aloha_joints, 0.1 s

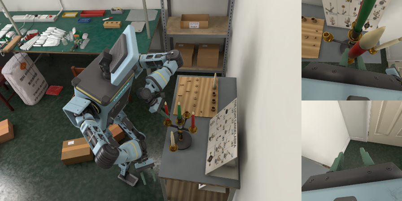R joints 119 32 -141 119 -147 94 -29, 488 -316 61, 61 -58 -54, -69 -72 -1, 50. L joints 127 16 -97 125 -115 99 -63, 439 40 255, 63 11 -77, 17 -99 0, 18. Torso joints 446. Base. Camera 950 -772 1445, -41 54 -73, 86 49 -12
[2.211, 0.284, -1.685, 2.184, -2.008, 1.723, -1.094, 0.17, 2.070, 0.553, -2.466, 2.073, -2.572, 1.643, -0.512, 0.46, 0.446, 0.000, 0.000, 0.000]

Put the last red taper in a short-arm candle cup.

[2.201, 0.283, -1.696, 2.186, -2.022, 1.720, -1.087, 0.11, 2.070, 0.553, -2.466, 2.074, -2.572, 1.643, -0.512, 0.46, 0.446, 0.000, 0.000, 0.000]
